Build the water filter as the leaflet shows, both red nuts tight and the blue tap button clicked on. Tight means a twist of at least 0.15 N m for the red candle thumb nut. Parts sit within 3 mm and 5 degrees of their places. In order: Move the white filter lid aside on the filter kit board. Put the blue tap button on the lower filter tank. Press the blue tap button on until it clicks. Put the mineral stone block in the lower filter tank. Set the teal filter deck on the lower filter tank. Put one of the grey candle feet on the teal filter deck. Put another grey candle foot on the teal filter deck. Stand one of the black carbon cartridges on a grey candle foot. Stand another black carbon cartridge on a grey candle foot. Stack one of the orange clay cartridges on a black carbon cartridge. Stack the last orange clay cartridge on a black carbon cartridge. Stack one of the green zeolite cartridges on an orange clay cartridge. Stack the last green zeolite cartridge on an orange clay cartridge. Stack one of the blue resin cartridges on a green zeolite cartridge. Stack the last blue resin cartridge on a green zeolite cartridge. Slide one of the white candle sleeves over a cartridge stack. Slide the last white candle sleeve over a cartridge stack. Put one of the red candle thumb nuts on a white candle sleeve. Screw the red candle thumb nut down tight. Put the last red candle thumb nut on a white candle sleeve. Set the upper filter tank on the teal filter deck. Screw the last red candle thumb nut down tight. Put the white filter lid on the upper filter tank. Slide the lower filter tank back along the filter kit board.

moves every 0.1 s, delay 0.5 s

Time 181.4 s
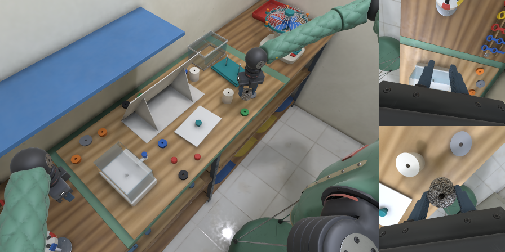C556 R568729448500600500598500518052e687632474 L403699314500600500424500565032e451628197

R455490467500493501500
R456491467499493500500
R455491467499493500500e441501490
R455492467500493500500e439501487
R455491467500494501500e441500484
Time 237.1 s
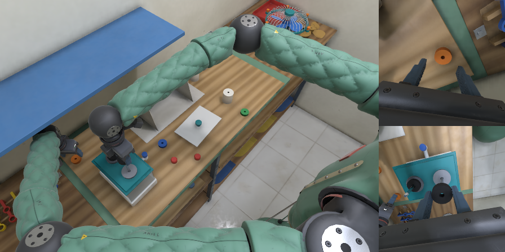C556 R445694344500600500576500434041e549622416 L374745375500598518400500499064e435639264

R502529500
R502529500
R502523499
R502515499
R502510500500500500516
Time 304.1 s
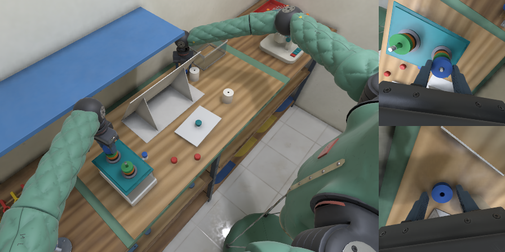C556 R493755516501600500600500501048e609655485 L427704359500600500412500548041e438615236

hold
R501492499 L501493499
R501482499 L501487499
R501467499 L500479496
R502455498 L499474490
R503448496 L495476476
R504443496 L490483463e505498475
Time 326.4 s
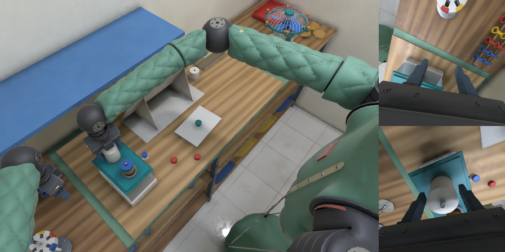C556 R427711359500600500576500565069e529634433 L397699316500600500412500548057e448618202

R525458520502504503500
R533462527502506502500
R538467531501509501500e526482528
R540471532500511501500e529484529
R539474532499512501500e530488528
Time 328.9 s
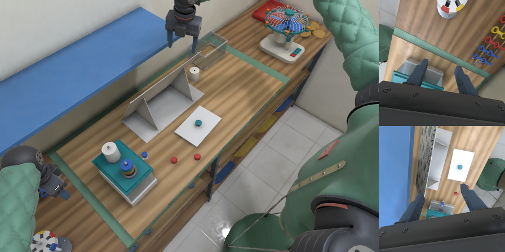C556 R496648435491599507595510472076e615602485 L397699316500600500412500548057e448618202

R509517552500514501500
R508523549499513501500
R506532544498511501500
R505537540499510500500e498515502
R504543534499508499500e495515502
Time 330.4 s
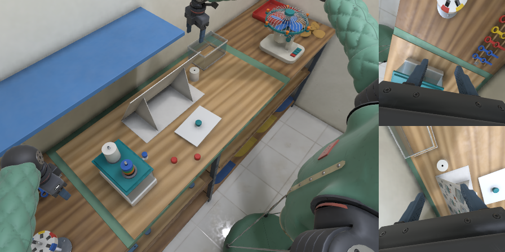C556 R508687500494600505565508424076e638622491 L397698316500600500412500548057e448619202

R502544501499500499500e480519498 Le496501510
R501532500499500499500
R501520499
R502512499
R501503500500500500500
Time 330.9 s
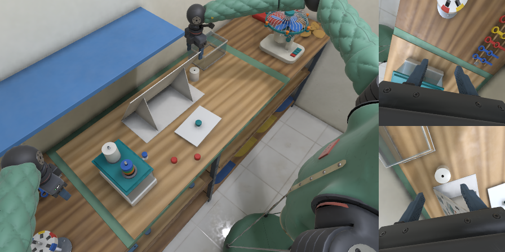C556 R508716503498600502565503424076e633632491 L397698316500600500412500548057e448618202

hold
hold
R501498499
hold
hold
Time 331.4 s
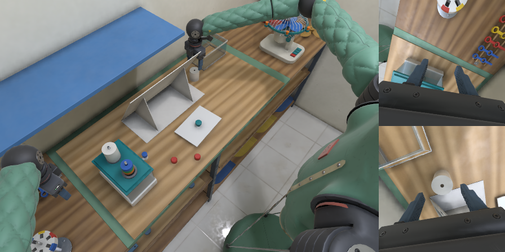C556 R508732504500600500565500424076e629638490 L397699316500600500412500548057e448618202

R501498499
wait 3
R501503500
R501509500
R502518500
R502525499
R502528499
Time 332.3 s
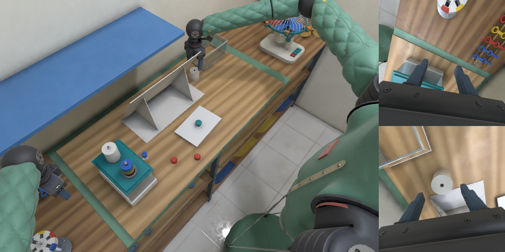C556 R508732504500600500565500424076e629638490 L397699316500600500412500548057e448618202

R501525500
R501518500
R501511499
R501504499
hold
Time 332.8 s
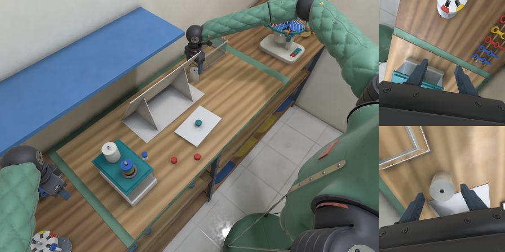C556 R508741503500600500565500424076e628642490 L397699316500600500412500548057e448618202

hold
R501499499500500500467
hold
R501499500
hold
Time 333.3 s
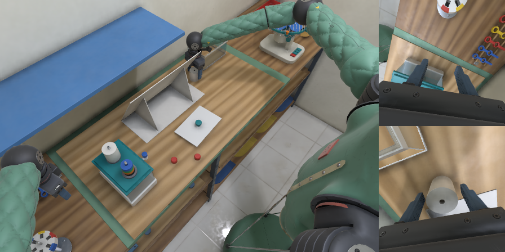C556 R508749504500600500565500424076e626646490 L397698316500600500412500548057e448618202

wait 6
R501491499
R501482499e493494500
R501468499e496488501
R502456499e499485501
R503448498e502484501
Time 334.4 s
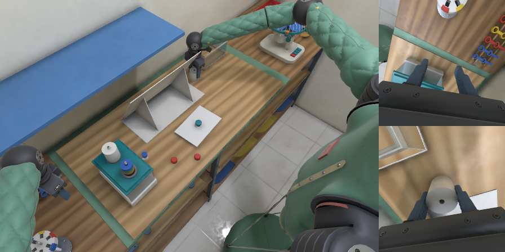C556 R508749504500600500565500424053e626646490 L397699316500600500412500548057e448618202

R504444497e501481501
R505443495
R506441494
R508443492
R509443490
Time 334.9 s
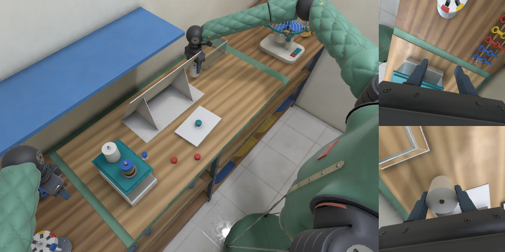C556 R508737503500600500565500424053e629640490 L397699316500600500412500548057e448618201

R511444487e506480499
R512446483
R514448479
R515450475
R516456469
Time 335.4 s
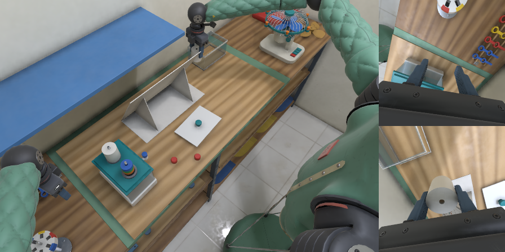C556 R510708501500600500565500424053e636630491 L397698316500600500412500548057e448618202

R515462463e502486499
R513468456
R508474450
R499484447
R489488446
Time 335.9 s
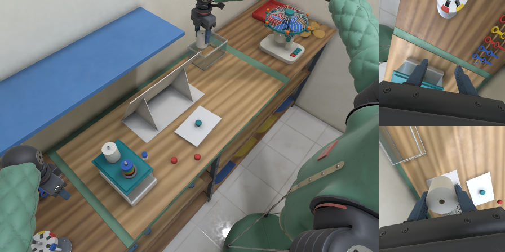C556 R517681491499600500565501424053e645620490 L397698316500600500412500548057e448619202

R480492447e460490499
R475495450e455491498
R470497453e449492496
R467498454e445493494
R466499457e444495492
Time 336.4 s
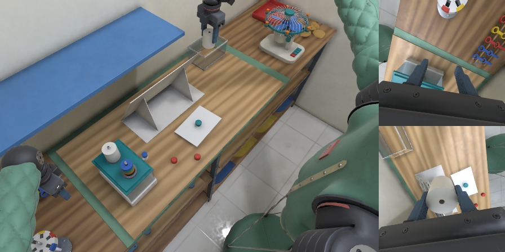C556 R521666468500600500565501424053e647615490 L397698316500600500412500548057e448618202

R464500457e443496490
R464501459e444498488
R464502460e443498485
R464503460
R464504458
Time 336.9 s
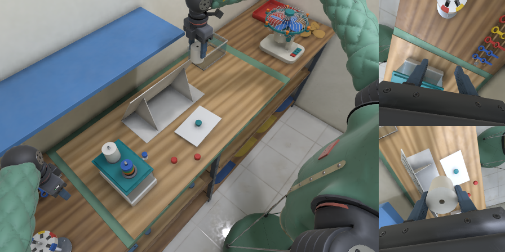C556 R507664443500600500565500424053e626609488 L397699316500600500412500548057e448618202

R466504459
R466504458e447502477
R467505457e447501474
R469506455
R471506454
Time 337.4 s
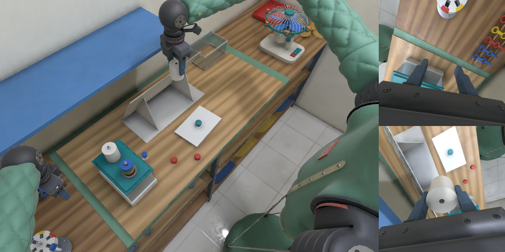C556 R487666421500600500565500424053e598606481 L397699316500600500412500548057e448618202

R473507454
R475507453
R477508452e455507466
R478509449e456507464
R480511449e458508463
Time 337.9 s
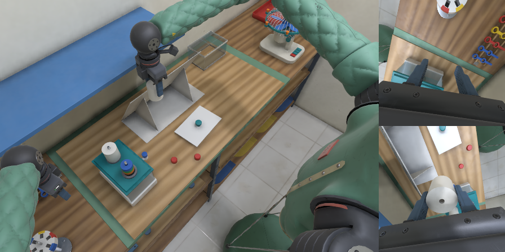C556 R468669398500600500565500424053e573606470 L397699316500600500412500548057e448617202

R482512449
R484514450
R486517453
R490518460
R495516473
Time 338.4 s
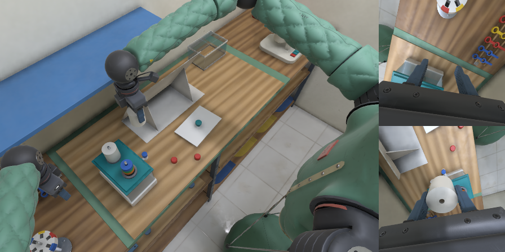C556 R455674373500600500565500424053e551608454 L397699316500600500412500548057e448617202

R499513486
R501506496
hold
hold
hold
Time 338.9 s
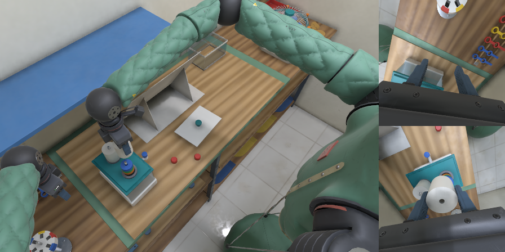C556 R446683347500600500565500424053e535612437 L397699316500600500412500548057e448617202

R501504500
R502510501
R502513501
R502512501
R502512501
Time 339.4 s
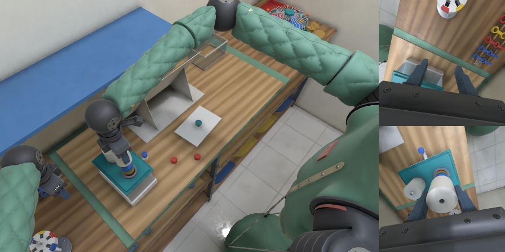C556 R445687344500600500565500424053e532614435 L397698316500600500412500548057e448617202

R502513500
R502514500
R502516500
R501519500
R501522500
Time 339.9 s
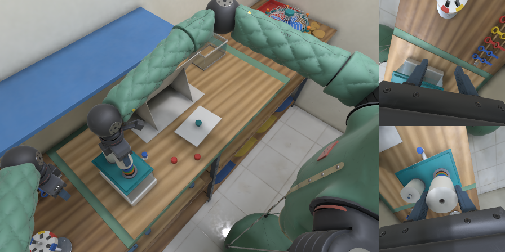C556 R445692344500600500565500424053e532617435 L397699316500600500412500548057e448617202

R502521501
R502515501
R502511500
R502508500
R502504500
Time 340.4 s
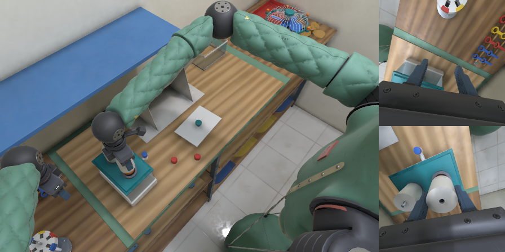C556 R445701344500600500565500424053e531622434 L397699316500600500412500548057e448617202

hold
hold
R501500500500500500515
hold
hold
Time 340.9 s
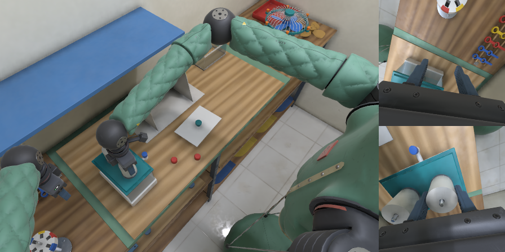C556 R445710344500600500565500424053e531627434 L397699316500600500412500548057e448617202

hold
R502497500
R502491500
R502483500 L503497500500500500495
R503469501e499485497 L506495503
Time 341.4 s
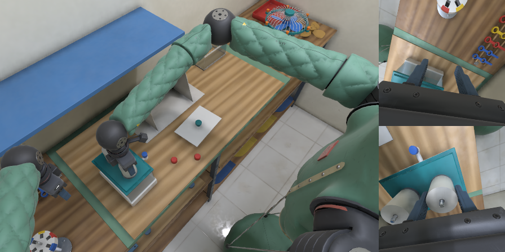C556 R445710344500600500565500424065e530627434 L397699316500600500412500548057e448617202

R504457504500500500466e502479500 L511492507500499500500
R510453514 L521490516500498500500
R518460525 L530490523500496500500
R526470536 L539490531500494500500
R531483544 L543490535500492500500e491493525
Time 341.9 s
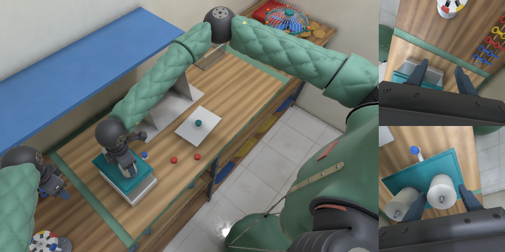C556 R445706344500600500565500424068e531626434 L397698316500600500412500548052e448617202

R533494547500499500500 L544492536500491500500e490492530
R534500547 L543492535500490500500e490493532
R535505546 L543493535500489500500e490495534
R534506544 L541492535500488500500e490496538
R534507544 L541494536500488499500e490497541
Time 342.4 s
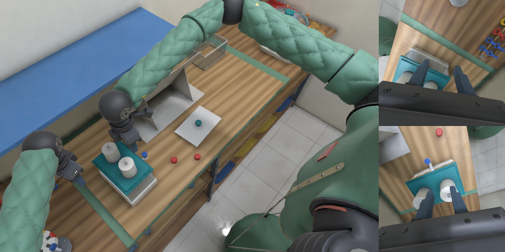C556 R453688356500600500565500424034e539614443 L411694327500600500409500542052e446616206

R534507545500499499500 L541498537500488499500e491495542
R535508545 L542506535500488500500e491500542
R536508545500499500500 L543514531500487500500e492504542
R537506543 L541523526501487500500e493510539
R538505542 L539529522501488500500e494513538
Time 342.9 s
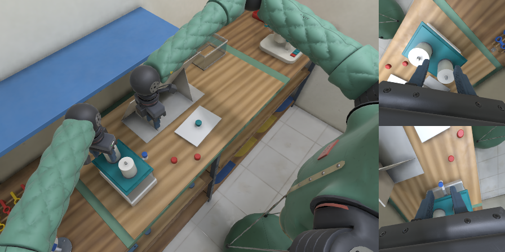C556 R470689380499600500566500425034e560613463 L432691346499600500403499523052e442611220

R537502542500499500500 L538534517500488500500e494516535
R537501542 L536536514500489500500e495519535
R538501543 L536540513500489500500e495522533
R538500545501499499500 L535542512500490500500e496524534
R536499546 L533543510500491500500e497527532
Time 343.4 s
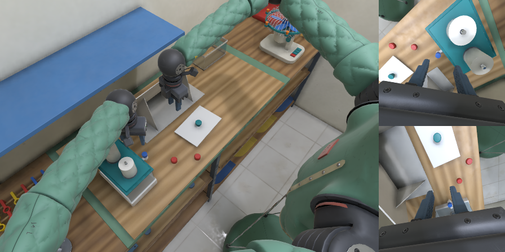C556 R489694404500600500567500426034e585616478 L454699363499600500400499500052e438610240

R534499546500499500500 L531543508501492500500e499528531
R532499547 L528542506501494500500e500527529
R529501548 L524539504500496500500
R525501548501499499500 L514527502
R523504550e532506501 L508519500
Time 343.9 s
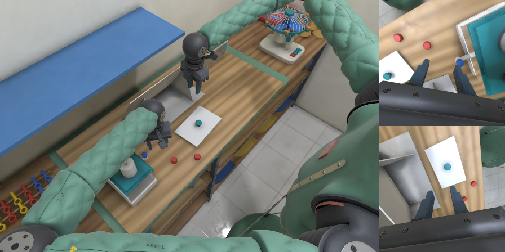C556 R508695427500600500568500427034e614618487 L472720370499600499402499480052e436618256

R519505551500499500500e528506500 L502508499
R517506552e522506499
R515508552 L500499499
R514509554501499500500
R512510554
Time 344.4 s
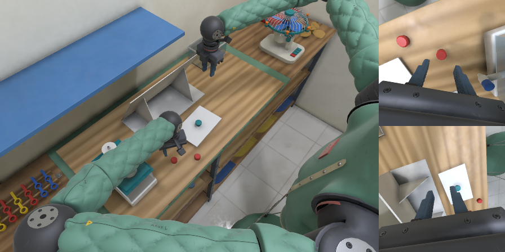C556 R523696453500600500569500428034e640621491 L483739374499600499404499472052e436630269

R511511553e503505500
R510512552
R509512552501499500500
R508514552
R508515553
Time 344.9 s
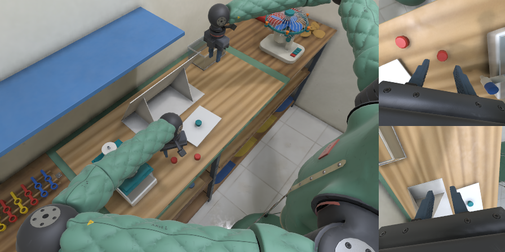C556 R531701482500600499570500429034e656624490 L484740374499600499404499472052e436632270

R507517552e485506502
R506517551e479506503
R505519547e477508503
R505521541
R503518528
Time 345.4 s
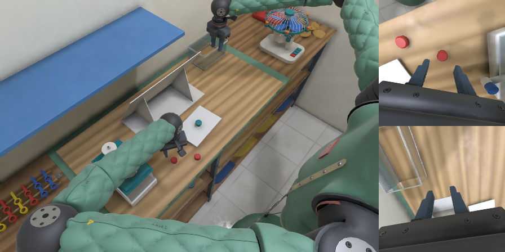C556 R536709510500600500571500430034e659628490 L484741374500600499404499472052e436632269

R501513513
R500506503
hold
hold
hold
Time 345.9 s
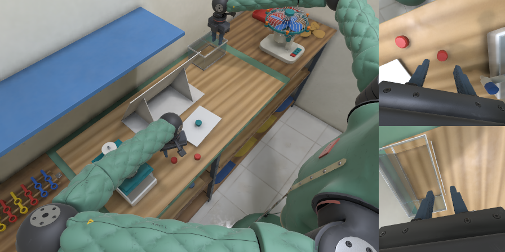C556 R539720536500600500571500429034e655631490 L484741374500600499404499472052e436632269

R501498499
L500499498
L499500497
hold
hold
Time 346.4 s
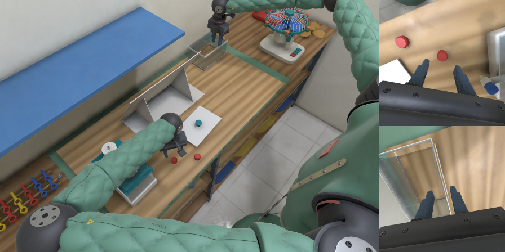C556 R539722538500600500571500430034e653632490 L484740374500600500404499472052e436632269

hold
L501505498
L501514498501499500500
L501525498
L500531499e502521512
L501526499
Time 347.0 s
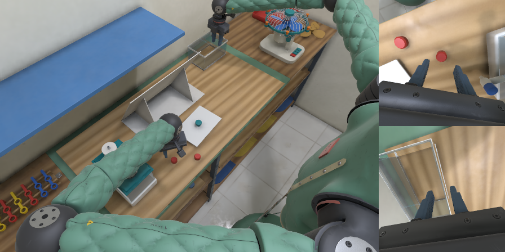C556 R539723538500600500571500430034e653632490 L483741373500600499404499472052e436632269

L501517499
L501507498
L501501498
hold
L500499499500500499467
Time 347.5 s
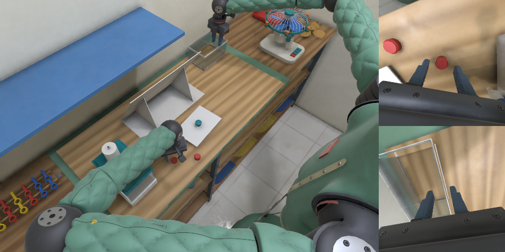C556 R539723538500600500571500430034e653633490 L484752373500600500404500471052e436638270

hold
hold
hold
hold
hold
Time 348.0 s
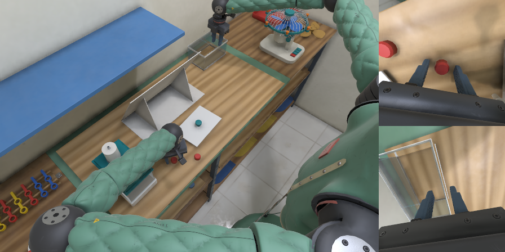C556 R539722538500600500571500430034e653633490 L484755373500600500404500472052e437641271

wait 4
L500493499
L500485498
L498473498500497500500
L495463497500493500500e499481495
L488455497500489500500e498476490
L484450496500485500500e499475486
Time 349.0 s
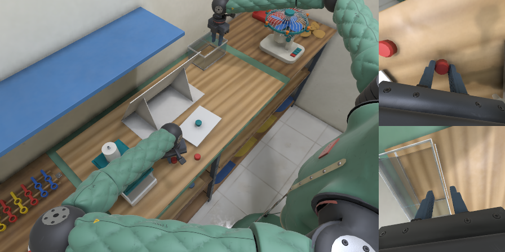C556 R539723538500600500571500430034e653633490 L484755373500600500404500471029e437641271

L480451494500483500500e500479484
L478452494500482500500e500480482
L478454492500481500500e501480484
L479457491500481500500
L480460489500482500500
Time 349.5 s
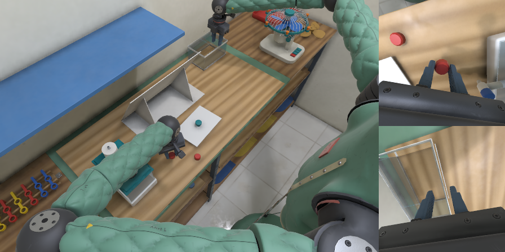C556 R539722538500600500571500430034e653632490 L481740373500600500407500463029e436632266

L479460488500481500500
L476462488500481500500e503484485
L472466487500482500500
L465469487500481500500
L459473487500481500500
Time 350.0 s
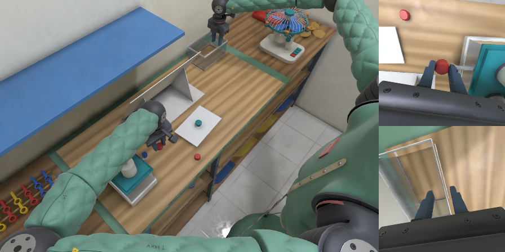C556 R539722538500600500571500430034e653632490 L470717370500600500424500435028e436620254

L453478489500482500500
L450484491500484500500e501497495
L451491492499487500500e500499500
L456496493500490501500e499503505
L470503495500495501500e498507506
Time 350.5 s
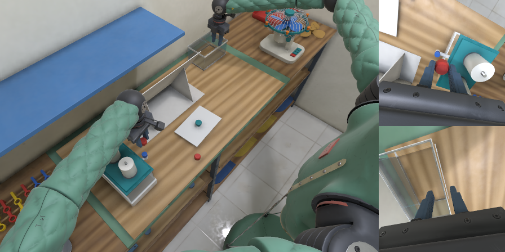C556 R539723538500600500571500430034e653633490 L456698364500600501450501413028e438612241

L484506497e498506507
L495505498
L499501498
hold
hold
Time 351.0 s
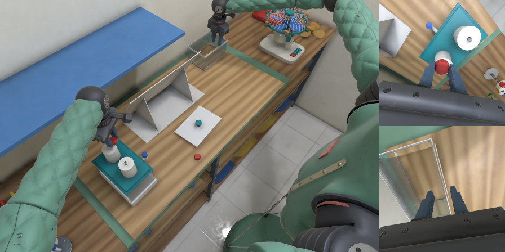C556 R539723538500600500571500430034e653633490 L431692360501600500475500403028e439610235

L501504499
L500508498
L500510498
L500509498500501500500
L501507499500507500500
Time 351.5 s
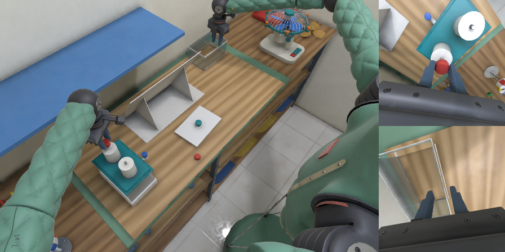C556 R539723538500600500571500430034e653633490 L427694359500600500476500403028e439611235

L501504499500514500500
L501502498500518500500
L500501498500519500500e498504509
L500500498500519500500
L500499499500518500500
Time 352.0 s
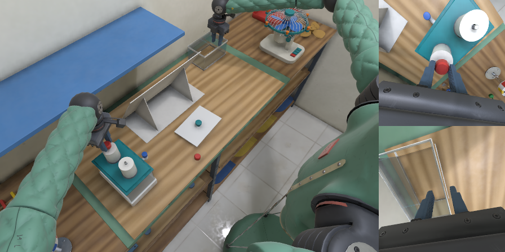C556 R539723538500600500571500430034e653633490 L427698359500600500476500403028e439613235

L500499498500512500500
hold
hold
hold
hold
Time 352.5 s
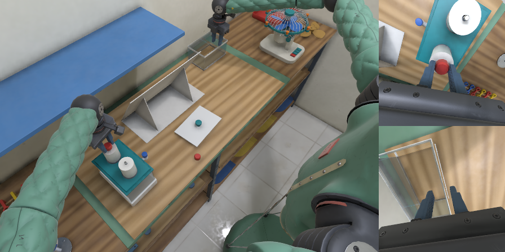C556 R539722538500600500571500430034e653632490 L427700359500600500448500415028e438615235

hold
L501498498
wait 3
L500500498500508500500
L500502498500516500500e498504509
L501503498500519500500
L501503498500521500500
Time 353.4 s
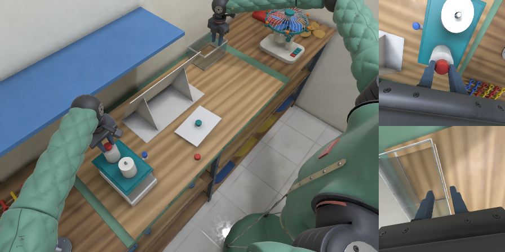C556 R539723538500600500571500430034e653632490 L427700359500600500439500421028e438615235

L500502498500532500500e499504506
L500502497500543500500
L500502497500551500500e498507508
L500502498500553500500
L500502497500552500500e498506507
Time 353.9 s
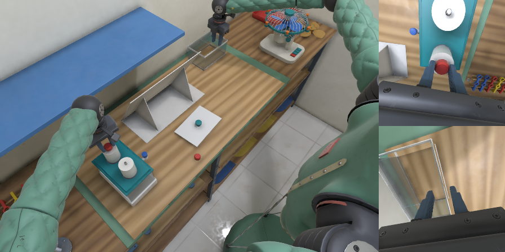C556 R539723538500600500571500430034e653632490 L427700359500600500423500436028e438616235

L500502497500552500500
L500502498500552500500e498505508
L500502498500553500500
L500502498500552500500e499503507
L500502497500552500500
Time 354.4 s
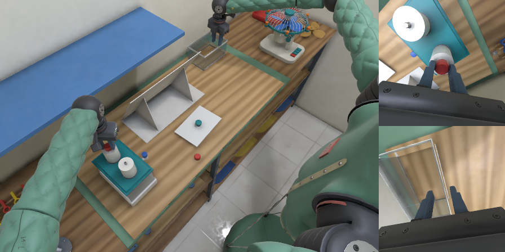C556 R539722538500600500571500430034e653632490 L427700359500600500401500511028e438617235

L500502498500551500500e498507508
L500502498500552500500
R500498498500499500500 L500502498500552500500e498505509
L500502497500548500500
R500498499500500500500 L500502498500531500500
